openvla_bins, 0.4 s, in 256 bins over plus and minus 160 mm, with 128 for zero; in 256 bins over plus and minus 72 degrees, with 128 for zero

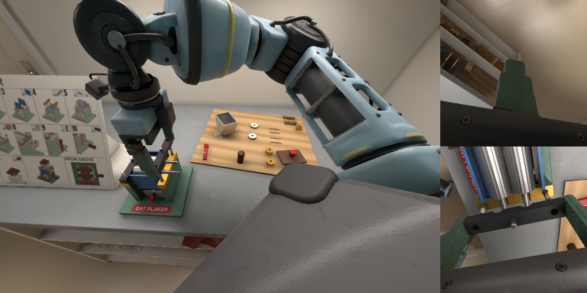R -129 12 326, 0 72 69, 4 -69 72, 103. L -433 198 -5, 0 72 69, -89 31 -32, 0. Base. Head -42 44. Camera 387, 0 -72 -69

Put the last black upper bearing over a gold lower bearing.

128 137 138 128 128 128 216 128 128 128 128 128 128 0 128 128 128 128 128
